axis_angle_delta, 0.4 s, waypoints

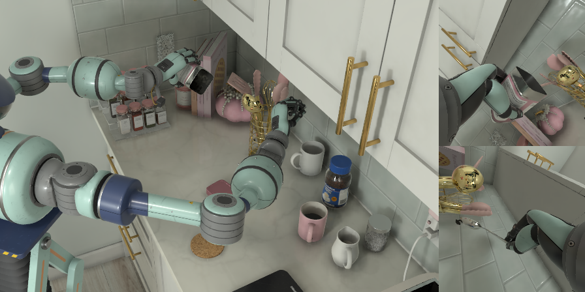R 610 -627 323, 84 -54 -11, 46 57 68, 0, tips 16 40 124, 24 51 126, 7 53 125, -10 44 55. L 628 -266 361, 74 -11 -66, -58 40 -71, 68, tips 15 -8 124, 21 -91 125, 3 -91 125, -13 -91 121. Camera -690 -847 1197, 74 27 -61, 34 -94 0

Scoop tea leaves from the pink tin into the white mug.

right position: -5.3 6.2 3.1; rotation: 0.74 -0.67 0.01 17.6; thumb: 0.3 1.9 -0.8; index: -0.3 -1.1 -0.4; middle: -0.2 -0.9 -0.4; ring: 0.0 0.0 0.0
left position: 0.0 0.0 -0.1; rotation: -0.89 0.46 0.00 1.3; gripper: 5.3; thumb: 0.1 -3.2 -0.6; index: -0.1 1.7 0.0; middle: 0.1 0.9 -0.1; ring: 0.0 0.4 0.0
